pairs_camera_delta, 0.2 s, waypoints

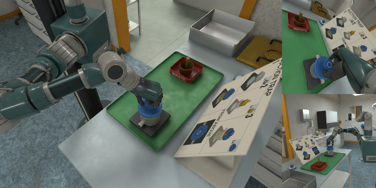R 32 30 672, 4 63 77, 100 -6 0, 24, tips 15 20 124, 15 75 126, 6 43 74, -10 40 66, -21 39 59. Camera 662, -4 -63 -77

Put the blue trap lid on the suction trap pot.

position x=+0 y=+0 z=+1 rotation rx=+1.0 ry=+12.3 rz=+15.5 grip=-18 thumb thumb_x=+1 thumb_y=+18 thumb_z=-4 index index_x=+2 index_y=-20 index_z=-5 middle middle_x=+0 middle_y=+0 middle_z=-3 ring ring_x=+0 ring_y=+0 ring_z=-2 little little_x=+0 little_y=+0 little_z=-2
